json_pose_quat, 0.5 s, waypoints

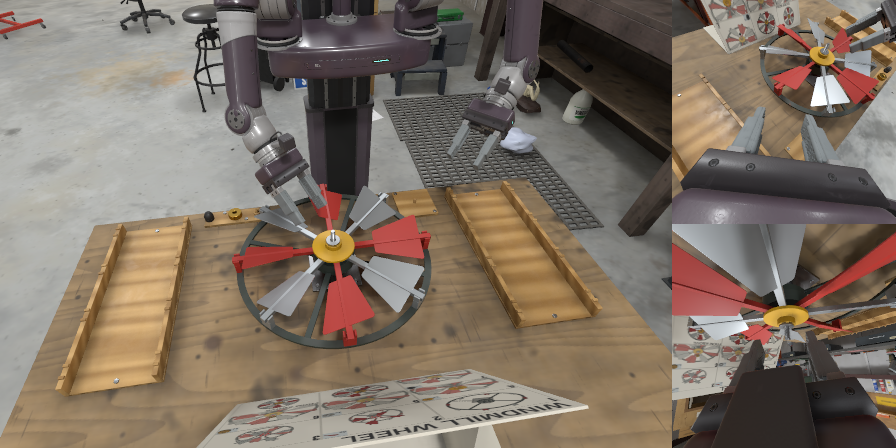R 536 -165 153, 55 46 -70, -69 72 -8, 60. L 471 190 198, 50 -60 -62, -77 -64 0, 52. Base. Camera 1092 -181 672, -70 9 -71, 15 99 -2
{"right": {"position": [0.536, -0.165, 0.153], "rotation": [0.373, -0.359, 0.848, 0.114], "gripper": 0.060}, "left": {"position": [0.471, 0.190, 0.198], "rotation": [0.185, 0.814, -0.383, 0.395], "gripper": 0.052}, "base": [0.000, 0.000, 0.000]}

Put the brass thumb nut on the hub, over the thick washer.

{"right": {"position": [0.447, -0.265, 0.147], "rotation": [0.187, -0.566, 0.803, 0.019]}, "left": {"position": [0.471, 0.190, 0.197], "rotation": [0.184, 0.815, -0.383, 0.394]}}
